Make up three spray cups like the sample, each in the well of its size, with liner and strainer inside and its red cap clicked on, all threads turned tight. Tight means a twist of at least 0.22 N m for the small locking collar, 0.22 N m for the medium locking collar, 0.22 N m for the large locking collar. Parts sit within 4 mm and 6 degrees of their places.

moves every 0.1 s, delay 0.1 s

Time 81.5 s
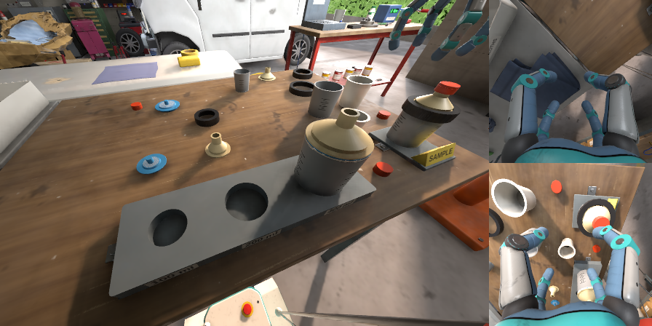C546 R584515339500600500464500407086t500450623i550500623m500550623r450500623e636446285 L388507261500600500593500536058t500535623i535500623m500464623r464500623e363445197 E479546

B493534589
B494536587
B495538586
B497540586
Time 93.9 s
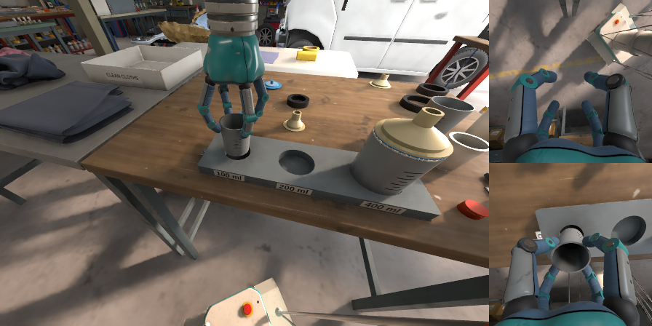C546 R498540315500600500543500410050t500469622i532500622m500533623r468500623e569471326 L388507261500600500593500536058t500535623i535500623m500464623r464500623e364445194 E479546

R501504500
R500504500
R500504500
R500505499
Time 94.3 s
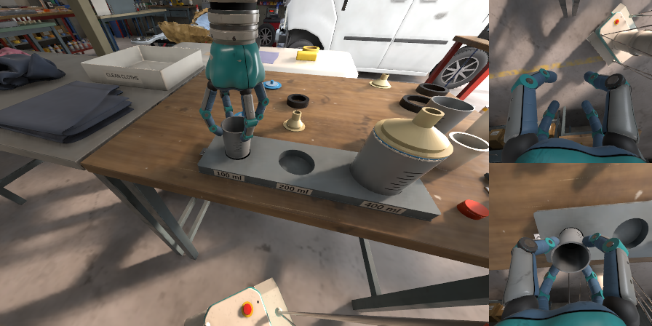C546 R499542315500600500543500410050t500469622i532500622m500533623r468500623e569472326 L388507261500600500593500536058t500535623i535500623m500464623r464500623e364445194 E479546

R500505499
R501504499
R501504499
R500505499
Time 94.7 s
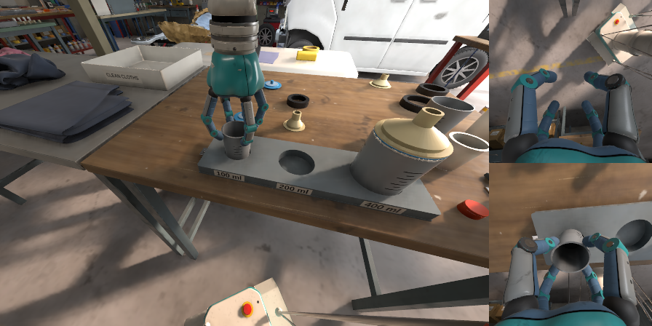C546 R499544315500600500543500410050t500469622i532500622m500533623r468500623e569473326 L388507261500600500593500536058t500535623i535500623m500464623r464500623e364445194 E479546

R500505499
R500504500
R500503500
R500498499t500508498i487499497m500486496r514499496
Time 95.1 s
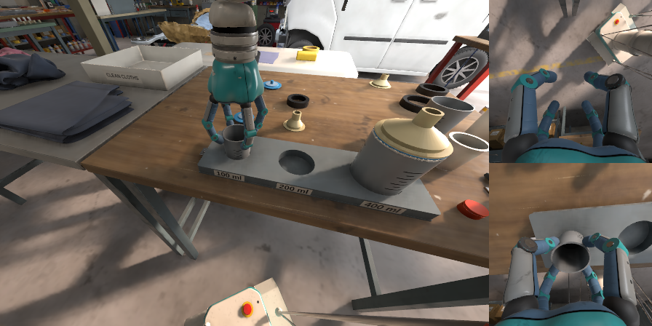C546 R499546315500600500543500410050t500469622i532500622m500533622r468500622e569475326 L388507261500600500593500536058t500535623i535500623m500464623r464500623e364445194 E479546

hold
hold
hold
R501499499i487499496r513499496
Ri487499496r513499496
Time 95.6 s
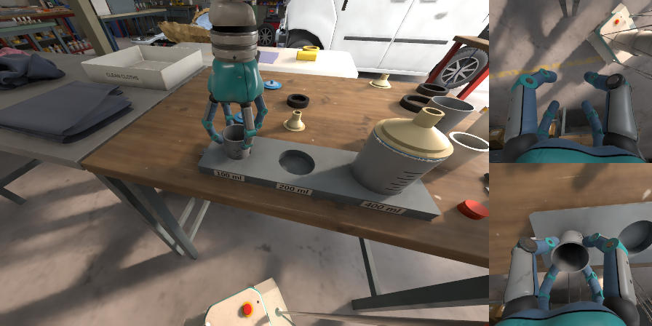C546 R499546315500600500543500410050t500469623i532500623m500533622r468500622e569474326 L388507261500600500593500536058t500535623i535500623m500464623r464500623e364445194 E479546

Rt500506499i492499498m500491498r509499498
R500498500t500501500i498500500m500498500r502500500
Rt500499500i501500500m500501500r499500500
Rt500498500i502500500m500502500r498500500
R500497499t500497500i503500500m500503500r497500500
R500494499t500494500i505500500m500505500r495500500
R501488499t500488500i512500500m500512500r488500500
